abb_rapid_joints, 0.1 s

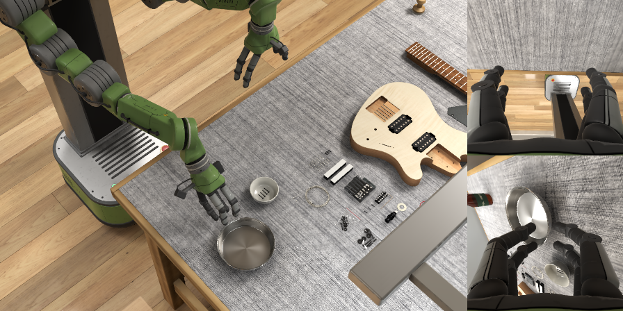R joints -9 37 39 27 152 80 -13, 802 -105 72, 59 0 -81, -81 0 -59, 28, tips 18 -22 147, 18 22 147, -18 22 147, -18 -22 147. L joints 5 22 92 4 105 165 -170, 569 238 193, 0 0 -100, 0 -100 0, 126, tips 18 74 147, 18 -74 147, -18 -74 147, -18 74 147. Torso joints 618. Camera 1434 -592 1523, -43 36 -83, 66 75 -2
T_ROB_R: MoveAbsJ [-9.1,37.2,38.7,27.0,151.5,79.7,-13.1], vmax, fine, tool0;
T_ROB_R: g_MoveTo 27.7;
T_ROB_R: Set_thumb [18.4,-21.9,146.5];
T_ROB_R: Set_index [18.4,21.9,146.8];
T_ROB_R: Set_middle [-18.4,21.9,146.8];
T_ROB_R: Set_ring [-18.4,-21.9,146.8];
T_ROB_L: MoveAbsJ [4.7,22.4,92.4,3.7,105.1,164.7,-169.7], vmax, fine, tool0;
T_ROB_L: g_MoveTo 126.1;
T_ROB_L: Set_thumb [18.4,74.0,146.6];
T_ROB_L: Set_index [18.4,-74.1,146.5];
T_ROB_L: Set_middle [-18.4,-74.1,146.5];
T_ROB_L: Set_ring [-18.4,74.1,146.5];
Set_torso [617.9];

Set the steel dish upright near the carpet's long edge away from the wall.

T_ROB_R: MoveAbsJ [-8.5,40.0,33.9,25.7,153.3,75.3,-11.8], vmax, fine, tool0;
T_ROB_R: g_MoveTo 27.8;
T_ROB_R: Set_thumb [18.4,-22.0,146.6];
T_ROB_R: Set_index [18.4,22.2,146.9];
T_ROB_R: Set_middle [-18.4,22.2,146.9];
T_ROB_R: Set_ring [-18.4,-22.3,146.9];
T_ROB_L: MoveAbsJ [4.7,22.4,92.4,3.8,105.1,164.7,-169.7], vmax, fine, tool0;
